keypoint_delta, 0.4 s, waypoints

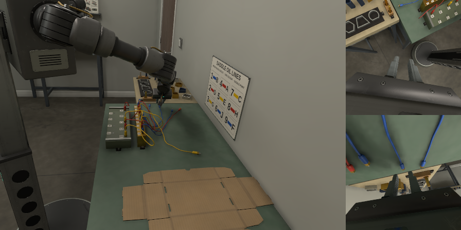R -32 548 1291, -10 77 64, -99 0 -16, 27. L -451 310 1416, 36 91 -19, -47 0 -88, 25. Base. Camera 1496, 4 44 90, 100 -9 0

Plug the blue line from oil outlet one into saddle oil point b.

R499540500499487514499486515 L500500500
